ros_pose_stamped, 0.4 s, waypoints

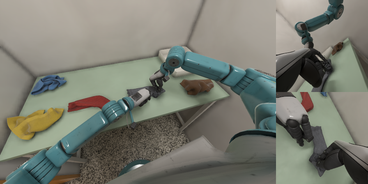R 453 -275 856, -30 -16 -94, 84 43 -34, 0, tips 16 39 125, 22 48 125, 4 48 126. L 415 -196 860, 22 -55 -81, -29 75 -59, 0, tips 22 -44 80, 17 -47 124, 6 -44 75. Base. Head -22 52. Camera 157 -28 1306, 57 -23 -79, -38 -93 0
right_pose: {position: {x: 0.4530, y: -0.2753, z: 0.8560}, orientation: {x: -0.513, y: -0.840, z: 0.149, w: 0.090}}
right_gripper: {position: 0.0000}
right_thumb: {thumb_x: 0.0155, thumb_y: 0.0389, thumb_z: 0.1252}
right_index: {index_x: 0.0215, index_y: 0.0483, index_z: 0.1250}
right_middle: {middle_x: 0.0044, middle_y: 0.0481, middle_z: 0.1257}
left_pose: {position: {x: 0.4152, y: -0.1957, z: 0.8595}, orientation: {x: -0.177, y: 0.935, z: -0.303, w: 0.060}}
left_gripper: {position: 0.0000}
left_thumb: {thumb_x: 0.0215, thumb_y: -0.0443, thumb_z: 0.0801}
left_index: {index_x: 0.0174, index_y: -0.0466, index_z: 0.1241}
left_middle: {middle_x: 0.0062, middle_y: -0.0436, middle_z: 0.0746}
base: {forward: 0.0000, left: 0.0000, turn_left: 0.000}
head: {pan: -0.385, tilt: 0.908}

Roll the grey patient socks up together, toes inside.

right_pose: {position: {x: 0.4593, y: -0.2713, z: 0.8552}, orientation: {x: -0.491, y: -0.836, z: 0.212, w: 0.124}}
right_thumb: {thumb_x: 0.0176, thumb_y: 0.0625, thumb_z: 0.1154}
right_index: {index_x: 0.0193, index_y: 0.0359, index_z: 0.1198}
right_middle: {middle_x: 0.0049, middle_y: 0.0403, middle_z: 0.1216}
left_pose: {position: {x: 0.4155, y: -0.1957, z: 0.8597}, orientation: {x: -0.177, y: 0.935, z: -0.303, w: 0.060}}
left_thumb: {thumb_x: 0.0214, thumb_y: -0.0444, thumb_z: 0.0799}
left_index: {index_x: 0.0170, index_y: -0.0470, index_z: 0.1243}
left_middle: {middle_x: 0.0064, middle_y: -0.0436, middle_z: 0.0752}
base: {forward: 0.0001, left: -0.0001, turn_left: 0.000}
head: {pan: -0.382, tilt: 0.908}
